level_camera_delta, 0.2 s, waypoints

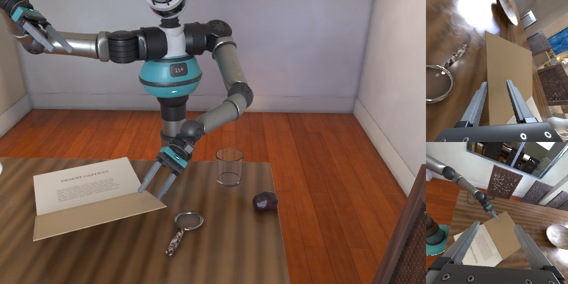R -420 298 1118, 72 60 -35, -22 -29 -93, 80. L -178 664 945, -50 52 -70, -69 -72 -5, 43. Camera 1611, 0 47 88, 100 0 0

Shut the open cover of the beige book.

R500500500 L492473516478525479499
